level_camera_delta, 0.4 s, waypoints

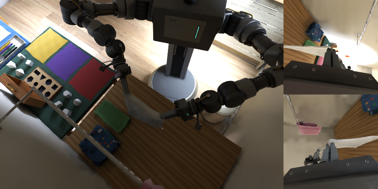R -133 750 321, 22 39 -89, -43 86 27, 3. L 38 749 190, -91 38 -18, -42 -88 22, 3. Base. Camera 1949, -7 93 37, 100 8 0

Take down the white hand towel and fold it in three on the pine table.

R519493517525500481499 L519492516524501480499 B500500500
